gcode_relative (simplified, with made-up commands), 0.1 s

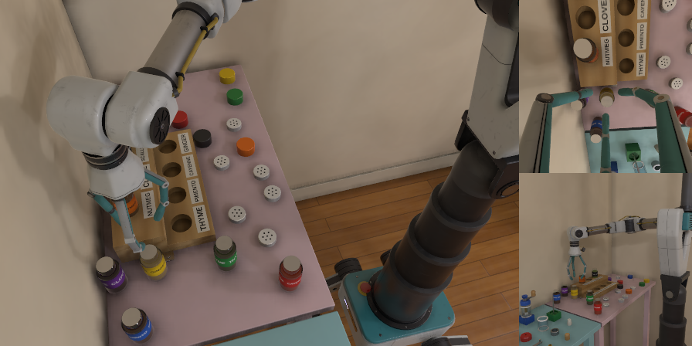R 653 -45 139, 0 -1 -100, -85 53 0, 57, tips 0 -35 199, 31 17 200, -30 18 200. Base. Camera 528 386 796, -14 -60 -79, -98 22 0

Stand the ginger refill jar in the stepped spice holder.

G91 G1 X-0.4 Y2.0 Z-6.8 A-0.1 B0.0 C0.9 S57.0
